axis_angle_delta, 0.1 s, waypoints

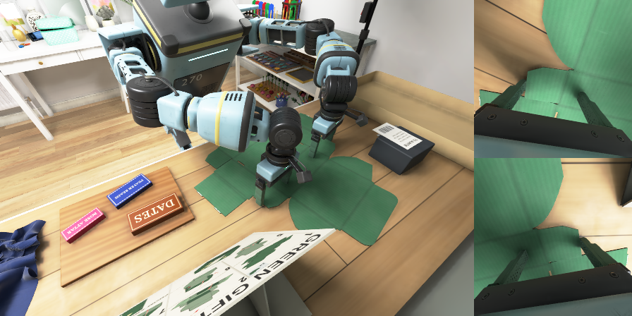R 656 -133 17, 0 -3 -100, 8 -100 3, 102. L 631 127 18, -1 4 -100, 10 -99 -4, 101. Base. Camera 888 -439 503, -57 44 -69, 63 77 -2

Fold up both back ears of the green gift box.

right position: -0.5 -0.2 0.0; rotation: 0.07 0.04 -1.00 5.9; gripper: 10.1
left position: 2.3 -1.0 0.0; rotation: -0.03 -0.10 -0.99 6.5; gripper: 10.0
base: 0.0 0.0 0.0
